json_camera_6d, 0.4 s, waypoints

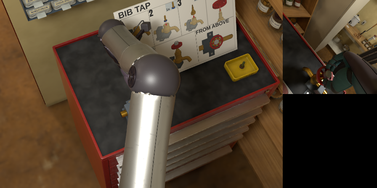R 7 -9 1277, -3 43 90, 70 65 -28, 27, tips 15 26 124, 24 68 125, 7 68 125, -10 40 66, -21 39 60. Base. Camera 1300, 4 -43 -90
{"arm": {"position": [0.007, -0.009, 1.277], "rotation": [0.711, -0.624, 0.324, 0.702, 0.653, -0.283], "gripper": 0.027, "thumb": [0.015, 0.026, 0.124], "index": [0.024, 0.068, 0.125], "middle": [0.007, 0.068, 0.125], "ring": [-0.010, 0.040, 0.066], "little": [-0.021, 0.039, 0.060]}, "base": [0.000, 0.000, 0.000]}

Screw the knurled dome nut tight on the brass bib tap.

{"arm": {"position": [0.006, -0.008, 1.276], "rotation": [-0.144, -0.896, 0.421, 0.989, -0.114, 0.095], "gripper": 0.027, "thumb": [0.015, 0.026, 0.124], "index": [0.023, 0.068, 0.126], "middle": [0.007, 0.068, 0.125], "ring": [-0.010, 0.040, 0.065], "little": [-0.021, 0.039, 0.060]}, "base": [0.000, 0.000, 0.000]}
